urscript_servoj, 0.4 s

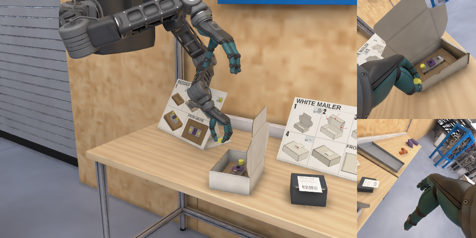R joints 79 37 -66 95 -127 85 -129, 638 -150 526, 0 0 -100, 100 0 0, 96, tips 15 -12 123, 21 106 124, 4 106 125, -13 107 122. L joints 12 42 -60 113 -6 -75 84, 403 172 138, -1 0 -100, -96 -29 1, 16, tips 16 -33 124, 20 -64 125, 3 -65 125, -13 -60 122. Torso joints 607. Base. Camera 1344 -1138 758, -63 71 -31, 75 66 -2
servoj([1.3762, 0.6468, -1.1535, 1.6516, -2.2229, 1.4796, -2.2486]) # right
rq_move(0) # right
set_thumb([0.015, -0.012, 0.123]) # right
set_index([0.021, 0.106, 0.124]) # right
set_middle([0.004, 0.106, 0.125]) # right
set_ring([-0.013, 0.107, 0.122]) # right
servoj([0.2144, 0.7272, -1.0436, 1.9642, -0.0988, -1.3176, 1.4586]) # left
rq_move(212) # left
set_thumb([0.016, -0.033, 0.124]) # left
set_index([0.020, -0.064, 0.125]) # left
set_middle([0.003, -0.065, 0.125]) # left
set_ring([-0.013, -0.060, 0.122]) # left
set_torso([0.607])
set_base([0.000, 0.000, 0.0000])

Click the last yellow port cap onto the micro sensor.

servoj([1.3757, 0.6476, -1.1530, 1.6524, -2.2221, 1.4794, -2.2486]) # right
servoj([0.4097, 0.4563, -1.0541, 1.6054, -0.0482, -1.2653, 1.3648]) # left
rq_move(253) # left
set_thumb([0.016, -0.041, 0.122]) # left
set_index([0.020, -0.058, 0.124]) # left
set_middle([0.004, -0.062, 0.124]) # left
